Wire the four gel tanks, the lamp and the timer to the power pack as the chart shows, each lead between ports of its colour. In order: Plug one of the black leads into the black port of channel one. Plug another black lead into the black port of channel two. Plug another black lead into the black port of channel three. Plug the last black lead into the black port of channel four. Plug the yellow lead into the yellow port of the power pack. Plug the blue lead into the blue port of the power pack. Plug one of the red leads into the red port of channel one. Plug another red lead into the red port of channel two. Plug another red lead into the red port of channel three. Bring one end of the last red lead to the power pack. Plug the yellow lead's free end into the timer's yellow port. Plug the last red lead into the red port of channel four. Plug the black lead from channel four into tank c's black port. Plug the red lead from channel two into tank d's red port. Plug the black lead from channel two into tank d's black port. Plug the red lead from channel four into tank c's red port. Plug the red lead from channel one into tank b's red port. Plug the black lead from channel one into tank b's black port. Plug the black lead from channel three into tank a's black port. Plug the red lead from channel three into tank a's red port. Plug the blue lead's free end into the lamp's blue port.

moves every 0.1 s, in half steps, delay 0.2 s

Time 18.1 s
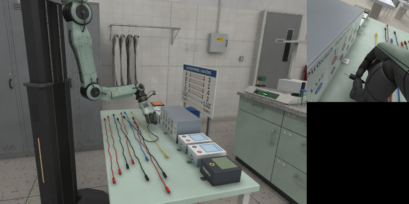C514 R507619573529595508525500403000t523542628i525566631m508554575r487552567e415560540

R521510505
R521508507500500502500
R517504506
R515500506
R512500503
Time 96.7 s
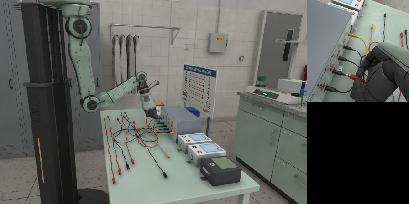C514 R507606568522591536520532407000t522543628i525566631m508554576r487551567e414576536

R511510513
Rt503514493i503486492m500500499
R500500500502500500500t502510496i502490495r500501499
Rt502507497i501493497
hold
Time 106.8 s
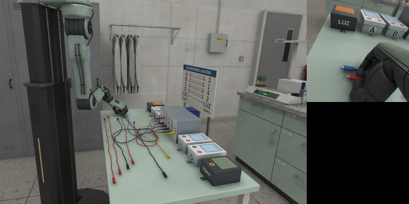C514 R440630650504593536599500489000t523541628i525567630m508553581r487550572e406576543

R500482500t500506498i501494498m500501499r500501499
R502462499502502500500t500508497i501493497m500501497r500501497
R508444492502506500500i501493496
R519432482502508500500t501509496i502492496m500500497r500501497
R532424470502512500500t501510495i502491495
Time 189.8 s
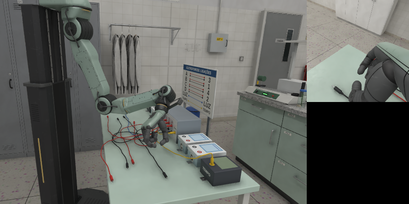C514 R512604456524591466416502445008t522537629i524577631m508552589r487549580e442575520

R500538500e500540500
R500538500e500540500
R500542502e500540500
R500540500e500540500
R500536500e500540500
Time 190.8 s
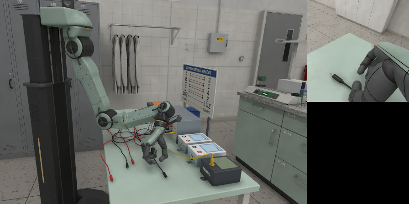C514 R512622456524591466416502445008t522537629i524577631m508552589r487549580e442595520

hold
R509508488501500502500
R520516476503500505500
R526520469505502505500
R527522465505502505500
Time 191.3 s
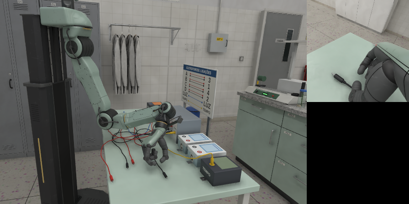C514 R514623453523592467416501445008t522537629i524577631m508552589r487549580e445593518

R521522470505500503500
R513522478503500503500
R507520489
R503516495
R500510498
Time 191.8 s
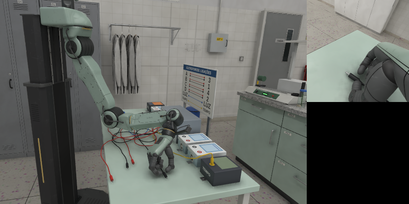C514 R519630447519593470416499446008t522537629i524577631m508552589r487549580e452589514

hold
hold
R500504500t499502500i500497500
Rt499503500i500495500
hold
Ri501495500
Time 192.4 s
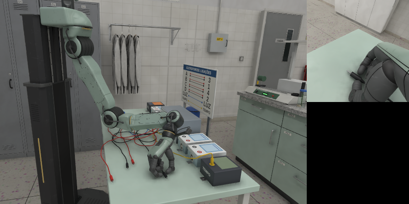C514 R519631446519593470416500446006t522538628i524574631m508552589r487549580e452589513

Rt500502501i501495500
Ri501495500
Rt500503501i500495500
Rt500499500i500499499
Rt500502499i500498498m500500497r500500497
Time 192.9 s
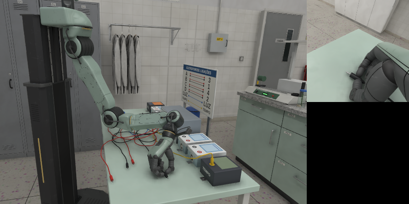C514 R519630446519593470416500446000t522540629i525568631m508552589r487549580e452589513

Rm500500496r500500496
Rt500504499i500496499
Rm500500496r500500497
Rm500500496r500500497
Rm500500496r500500497
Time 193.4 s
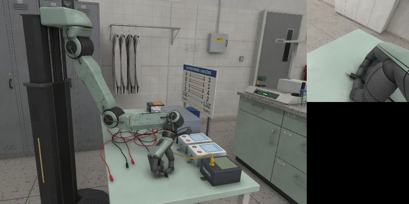C514 R519631446519593470416500446000t522541628i525567631m508552585r487549575e452589513

Rm500500496r500501497
R498494500t500507497i501494496m500501497
R500476500t501513495i502489494r500501498
R504450501500494500500t502514494i503488493m500501498r500501498
R510428502498484500500t502508497i501492496m500501497r500501497
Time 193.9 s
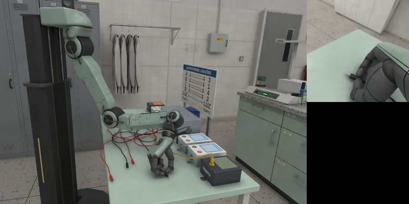C514 R519628446519593470416500446000t521542628i525566630m508553579r487550571e452589513

R514418503494472501500t502506497i500493496
R519414505491460502500t502508496i499492495r499501498
R521416507489452504500t502510496i502490495
R521424509487450503500t502511495i502489494
R518436510487450503500t503513494i503488493
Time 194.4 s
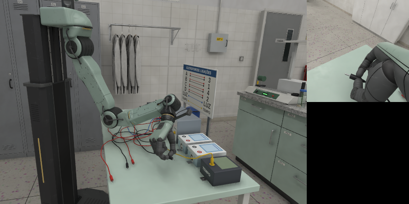C514 R524606447527592472436495423000t522543628i525566630m508554576r486551568e450590515

R518446510486450505500t503514493i503486492
R518454512485450505500
R517462514485450505500t503516492i499485491
R515466514485450505500
R515470516485450505500
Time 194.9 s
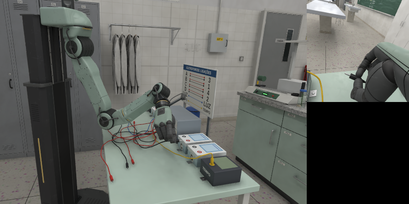C514 R529591451535590475480481404000t521543628i525566631m508554576r486552567e443594518

R515474516485452505500
R514478518485452505500
R514480520483452504500
R514484520481452504500
R513486522481452504500
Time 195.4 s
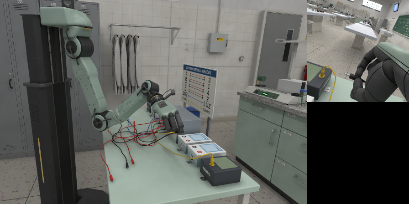C514 R533584455540589479522468408000t522543628i526566631m508554576r486552567e437596519

R513488524481454502500
R513490524479454501500
R513492526479454501500
R512492527479454501500
R512496527477454501500
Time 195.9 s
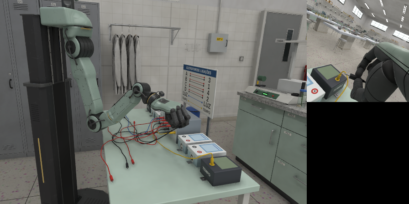C514 R538580463546587481563452439000t522543628i526566631m508554576r486552567e429599519

R512498529476454498500t504516492
R512498529476454496500
R512500529476454496500
R511502531476454497500
R511504531477456495500
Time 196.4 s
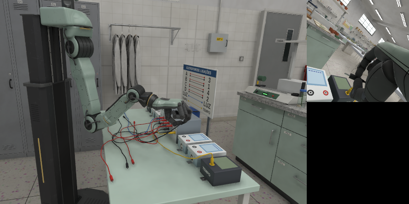C514 R541579471555581482580442484000t522543628i526566631m508554576r486552567e425599518

R511506531475456494500
R511506531473456492500
R511508533476456490500
R509510533476456490500
R509510531474456490500
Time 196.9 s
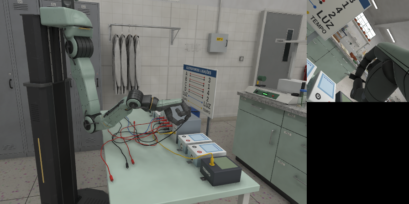C514 R545580480567573487572439533000t522543628i526566631m508554576r486552567e426599516

R507512530474456488500
R507514530476458486500
R507516530477458484500
R505516530477456484500
R505516530477458482500
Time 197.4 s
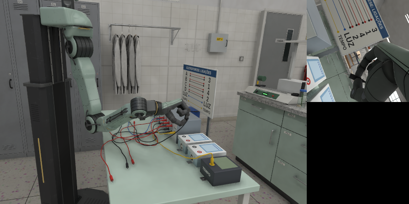C514 R547582489579561499543445572000t522543628i526566631m508554576r486552567e430597512

R505518530477458482500
R505520530477458482500
R505520532478458480500t505516492
R503520531478458479500t502516492i501484490
R503520531478458479500
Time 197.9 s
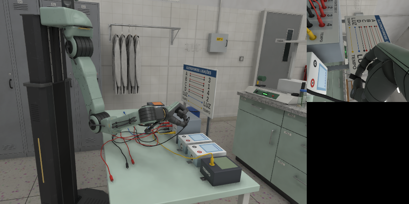C514 R549586499586547520501460592000t522543628i526566631m508554576r486552567e437594507

R503522531478458479500
R503524531478458479500
R502524533480460479500
R503522531482464479500
R502526527486468482500
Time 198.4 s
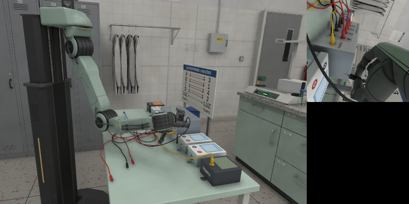C514 R550592509582534545458484589000t522543629i527566631m508554576r486552567e447589502

R499534520489476487500
R499530512493488494500
R499516504498496500500t503515492i501485491
Rt502513493i500487492
Rt502509496i500491495m500500499r500501499
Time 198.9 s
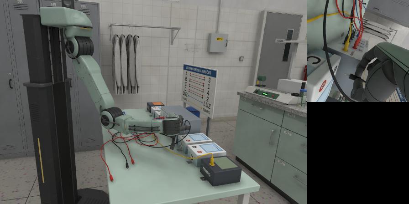C514 R549599514576530558441496580000t521543629i526566631m508554576r486552567e452586502

Rt502508497i501492496
hold
hold
hold
hold
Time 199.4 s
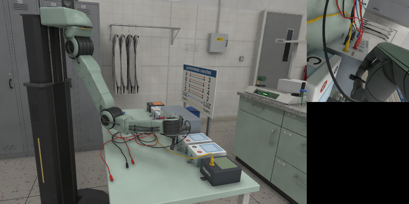C514 R549599514576530557441496581000t521543629i525566631m508554575r486552567e453586502

R500510502500500498500
R498522501
R498522501500500498500
R500518500
R500514500
R500510500
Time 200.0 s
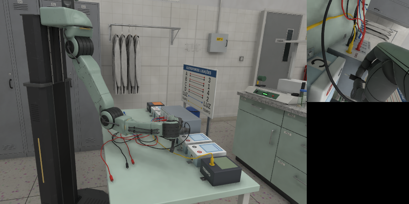C514 R549603514577529558441497580000t521543629i525566632m508554575r486552567e452586502

R500508500
R500508500
R500506500
R500508500
Rt502510495i502490494m500500501r500499501
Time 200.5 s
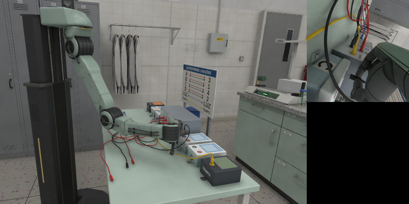C514 R549605514577529558441497580000t521543629i525566632m508554575r486552567e452586502

Rt502512494i502488493
Rt503513493i502487492
Rt503515493i503485491
Rt504517491i504483489
R500508498
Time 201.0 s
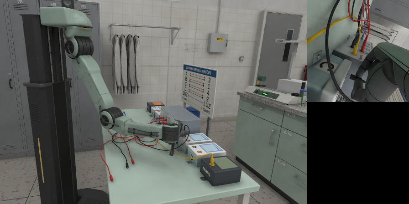C514 R549606514577529557441497581000t521543629i525566631m508554576r486552567e452586502

R502512499
R502516499
R500516498
R500518498
R502522499
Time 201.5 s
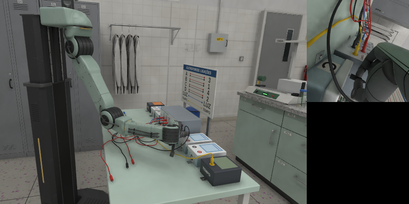C514 R549607514577528558441497580000t520543628i525566631m508554576r486552567e452586502

hold
R502514499
hold
R502516499
hold
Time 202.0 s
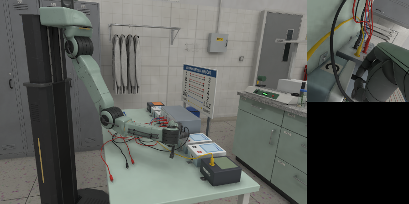C514 R549609514577528558441497580000t520544628i525566632m508554576r486552567e452586502

hold
R502512500
R500506500
hold
R500506500
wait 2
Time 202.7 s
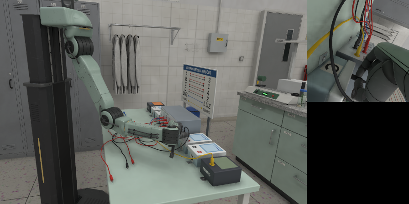C514 R549608514577529557441497581000t520543628i525566631m508554576r486552567e452586502

R500504500t502508496i502491495
R500502500t499500500i500499500
R502500500t500499500i500501500
R500500498
R492498492t500499500i500501500
R483494486
R474486482t500495500i499505499m500500501r500500501
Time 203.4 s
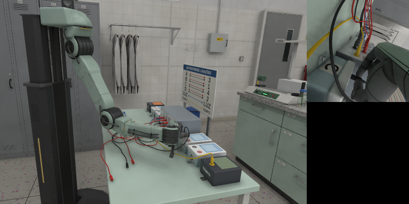C514 R549608514577529557441497581000t520542629i524568632m508554576r486552567e451586502

R470480479t501492501i499509499m500499506r500498505
R471478477t502495500i499507499m500498509r501497508
R475482482m500498509r501497508
R486490491t501501500m500500507r500499506
Rr500500504
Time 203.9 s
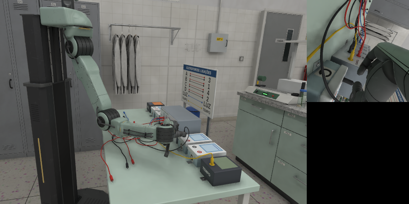C514 R541604508577529557441497581010t521535629i523576631m508552583r486549574e447588501

hold
Rm500500501
Rm500500501r500500501
R500492500
R500480500e500482500
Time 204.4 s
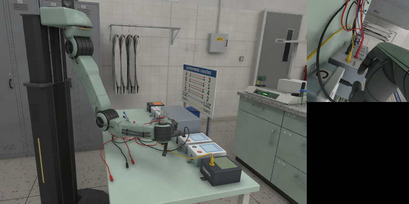C514 R540603507577529557441497581009t522536629i523576631m508552589r487548579e447588500

R500468500e500464500
R500458500e500458500
R500448500e500460500
R500452500e500462500
R500464500e500462502
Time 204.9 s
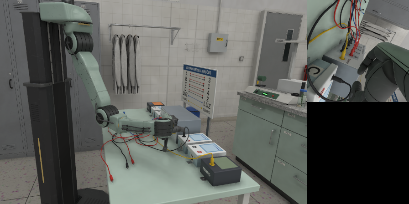C514 R540594507577529557441497581009t522536629i523576631m508552589r487548580e447580500

R500466502e498462501
R500462502e498460501
R500458500e500460500
R500460500e500460500
R500462500e500460500
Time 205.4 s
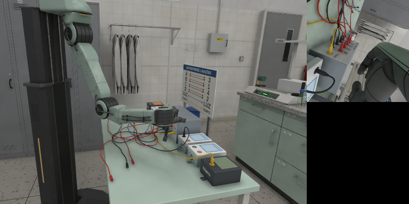C514 R540583507577529557441497581009t522536629i523576631m508552589r487548580e447569500

R500462500e500460500
R500460500e500460500
R500462500e500460500
R500468500e498460500
R500480500e498468501
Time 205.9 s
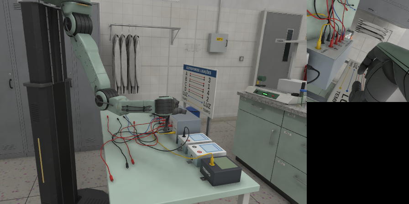C514 R540572507577529557441497581009t522536629i523576631m508552589r487548580e447558500

hold
hold
hold
hold
R497496497504512507500
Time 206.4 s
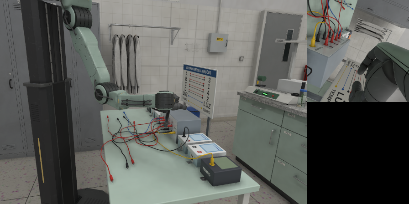C514 R540568507577529557441497581009t522536629i523576631m508552589r487548580e447554501

R493494494511524515500
R490494491515532522500
R488492489518538527500
R486490489520542527500
R486490489521542525500
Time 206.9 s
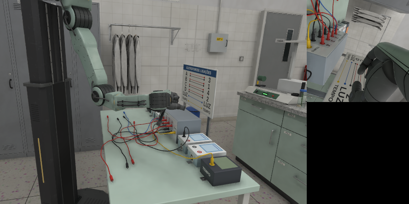C514 R539568505582536544459482590009t522536629i523576631m508552589r487548580e438559505

R487490487523542526500
R487490487523544526500
R487490487523544526500
R487488487525542524500
R485488486525544524500
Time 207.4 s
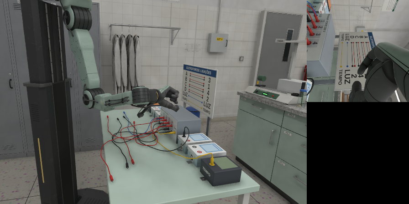C514 R536565500583552518506458591009t522536629i523576631m508552589r487548580e424564515

R485490486526544522500
R485492484526544520500
R483492484526544520500
R481492483526544520500
R481494483526546518500
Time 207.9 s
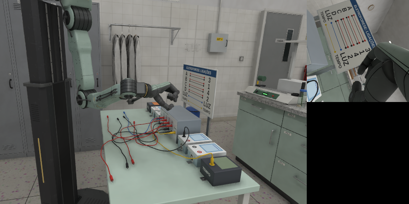C514 R531563495573568500551445566009t522536629i523576631m508552589r487548580e413567524

R481496483527546517500
R479496483527546517500
R477498482527546515500
R477500482526546512500
R475504482526546510500
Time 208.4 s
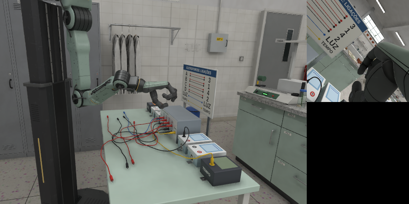C514 R526562490559580492579444525009t522536629i523576631m508552589r487548580e406567530

R475504482527548508500
R474506482527548508500
R473508483527548508500
R473512483525550506500
R473512483524550504500
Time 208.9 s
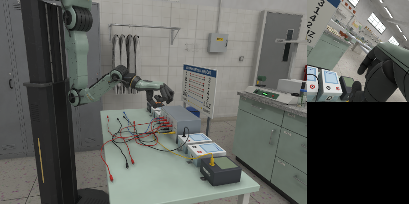C514 R517564484546588492583454468009t522536629i523576631m508552589r487548580e399567535

R471514485524550504500
R470516487522552503500
R470520489522552501500
R470524489521552499500
R469526491519552498500
